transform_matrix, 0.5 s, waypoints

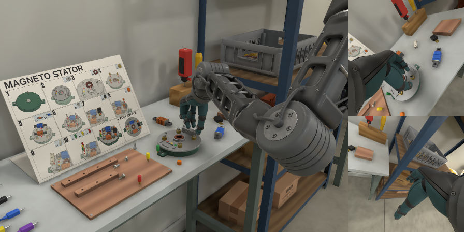R 384 -29 169, 0 0 -100, 100 1 0, 96, tips 15 -12 123, 21 106 124, 4 106 125, -13 107 122. L 378 466 72, -1 2 -100, -99 -16 0, 33, tips 15 -23 124, 24 -70 125, 6 -71 125, -10 -40 65. Base. Camera -501 780 529, 88 -25 -41, -27 -96 1
right matrix: -0.008 1.000 -0.004 0.384 1.000 0.008 -0.001 -0.029 -0.001 -0.004 -1.000 0.169; gripper: 0.096; thumb: 0.015 -0.012 0.123; index: 0.021 0.106 0.124; middle: 0.004 0.106 0.125; ring: -0.013 0.107 0.122
left matrix: 0.162 -0.987 -0.007 0.378 -0.987 -0.162 0.021 0.466 -0.022 0.004 -1.000 0.072; gripper: 0.033; thumb: 0.015 -0.023 0.124; index: 0.024 -0.070 0.125; middle: 0.006 -0.071 0.125; ring: -0.010 -0.040 0.065
base: 0.000 0.000 0.000

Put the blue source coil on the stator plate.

right matrix: -0.008 1.000 -0.004 0.384 1.000 0.008 0.000 -0.029 0.000 -0.004 -1.000 0.169
left matrix: 0.668 -0.744 -0.007 0.419 -0.744 -0.668 0.007 0.385 -0.010 0.000 -1.000 0.072; index: 0.024 -0.071 0.125; middle: 0.006 -0.072 0.125; ring: -0.010 -0.040 0.066
